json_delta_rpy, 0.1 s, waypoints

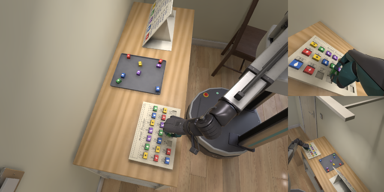R 452 507 68, 0 -2 -100, 99 -10 0, 0, tips 15 34 122, 16 64 122, 7 32 70, -8 28 64, -17 31 56. Base. Camera 496 779 855, 14 -47 -87, -95 -31 1

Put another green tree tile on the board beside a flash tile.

{"arm": {"position": {"x": -10.9, "y": 24.1, "z": -10.4}, "rotation": {"roll": 0.9, "pitch": 0.3, "yaw": 7.5}, "thumb": {"thumb_x": 2.3, "thumb_y": 14.0, "thumb_z": -5.0}, "index": {"index_x": 1.9, "index_y": -14.4, "index_z": -3.8}, "middle": {"middle_x": -0.1, "middle_y": -0.1, "middle_z": -0.3}, "ring": {"ring_x": -0.1, "ring_y": 0.0, "ring_z": -1.0}, "little": {"little_x": 0.4, "little_y": 0.1, "little_z": 0.5}}, "base": {"forward": -0.5, "left": 0.1, "turn_left": 0.0}}
